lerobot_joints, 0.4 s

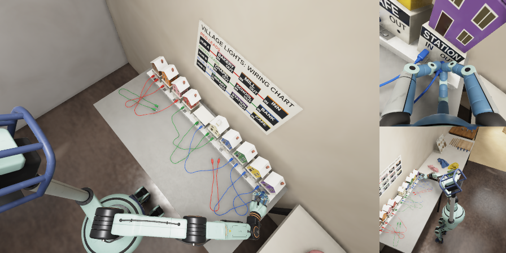R joints 46 73 49 -90 -51 152, 657 -451 61, 88 16 -45, 18 -98 0, 3, tips 0 -12 144, 4 2 142, -10 8 145. Torso joints 285. Base. Camera 270 -131 1247, 27 23 -93, 74 -67 5
{"j1.pos": 46.0, "j2.pos": 73.0, "j3.pos": 49.3, "j4.pos": -89.6, "j5.pos": -51.1, "j6.pos": 152.2, "grip.pos": 2, "thumb_x.pos": 0.0, "thumb_y.pos": -11.8, "thumb_z.pos": 143.5, "index_x.pos": 3.8, "index_y.pos": 2.3, "index_z.pos": 141.9, "middle_x.pos": -10.2, "middle_y.pos": 7.9, "middle_z.pos": 144.8, "t1.pos": 285.1, "forward.pos": 0.0, "left.pos": 0.0, "turn_left.pos": 0.0}

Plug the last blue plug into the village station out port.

{"j1.pos": 45.6, "j2.pos": 73.7, "j3.pos": 48.1, "j4.pos": -89.9, "j5.pos": -50.8, "j6.pos": 152.9, "grip.pos": 0, "thumb_x.pos": 0.0, "thumb_y.pos": -5.8, "thumb_z.pos": 140.6, "index_x.pos": 1.9, "index_y.pos": 1.8, "index_z.pos": 141.5, "middle_x.pos": -3.2, "middle_y.pos": 2.4, "middle_z.pos": 140.3, "t1.pos": 285.2, "forward.pos": 0.0, "left.pos": 0.0, "turn_left.pos": 0.0}
